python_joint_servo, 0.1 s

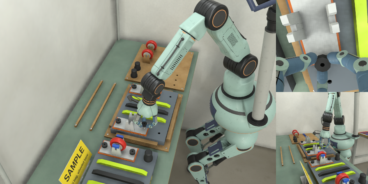R joints -35 24 105 -16 40 -169, 407 268 70, 11 -2 -99, -82 -57 -8, 19, tips 0 -17 145, 16 9 146, -15 9 146. Torso joints 234. Base. Camera 384 1141 1074, 5 -73 -68, -100 -7 1
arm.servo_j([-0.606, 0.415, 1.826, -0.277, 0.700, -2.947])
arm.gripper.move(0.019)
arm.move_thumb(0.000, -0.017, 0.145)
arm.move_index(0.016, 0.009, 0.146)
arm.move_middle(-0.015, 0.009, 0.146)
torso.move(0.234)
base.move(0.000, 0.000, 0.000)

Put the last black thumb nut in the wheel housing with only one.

arm.servo_j([-0.598, 0.421, 1.828, -0.262, 0.689, -2.963])
arm.gripper.move(0.004)
arm.move_thumb(0.000, -0.004, 0.139)
arm.move_index(-0.003, -0.001, 0.135)
arm.move_middle(0.004, -0.002, 0.134)
